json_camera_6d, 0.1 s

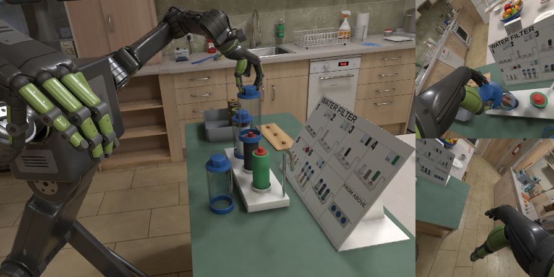R -167 3 343, 8 90 42, 98 0 -21, 96, tips 15 -12 123, 21 106 124, 4 106 125, -13 107 122, -28 104 102. L 129 -159 941, 9 91 41, -85 28 -44, 38, tips 15 -20 124, 23 -73 125, 5 -73 125, -10 -43 56, -22 -42 51. Base. Camera 595, -9 -90 -42
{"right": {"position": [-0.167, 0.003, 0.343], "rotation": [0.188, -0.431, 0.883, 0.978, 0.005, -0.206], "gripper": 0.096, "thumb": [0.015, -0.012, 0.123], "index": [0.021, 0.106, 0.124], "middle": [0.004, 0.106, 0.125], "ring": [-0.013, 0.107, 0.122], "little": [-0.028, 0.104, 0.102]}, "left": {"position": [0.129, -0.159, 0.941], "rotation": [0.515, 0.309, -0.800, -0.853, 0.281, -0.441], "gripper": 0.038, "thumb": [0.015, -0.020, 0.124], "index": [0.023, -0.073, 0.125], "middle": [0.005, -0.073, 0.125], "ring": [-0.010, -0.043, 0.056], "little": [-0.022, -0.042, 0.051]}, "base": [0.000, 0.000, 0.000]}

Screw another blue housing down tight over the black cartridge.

{"right": {"position": [-0.166, 0.003, 0.342], "rotation": [0.188, -0.431, 0.883, 0.978, 0.005, -0.207], "gripper": 0.096, "thumb": [0.015, -0.012, 0.123], "index": [0.021, 0.106, 0.124], "middle": [0.004, 0.106, 0.125], "ring": [-0.013, 0.107, 0.122], "little": [-0.028, 0.104, 0.102]}, "left": {"position": [0.131, -0.142, 0.950], "rotation": [0.802, 0.176, -0.571, -0.590, 0.382, -0.711], "gripper": 0.024, "thumb": [0.018, -0.050, 0.115], "index": [0.022, -0.056, 0.121], "middle": [0.005, -0.058, 0.120], "ring": [-0.011, -0.043, 0.055], "little": [-0.022, -0.042, 0.051]}, "base": [0.000, 0.000, 0.000]}
